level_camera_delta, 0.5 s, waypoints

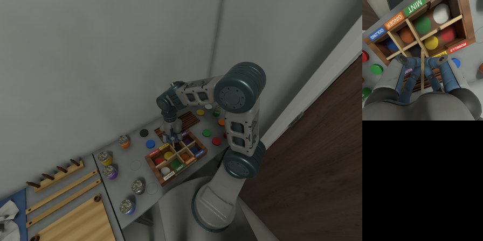R -44 636 401, 3 100 -6, -80 5 60, 11, tips 0 -15 157, 15 0 157, 0 15 156, -15 0 156. Base. Camera 757, 0 77 64, 100 0 0

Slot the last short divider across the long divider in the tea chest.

R485502387496442500489t500513493i481499489m502485492r515499492 B500500500
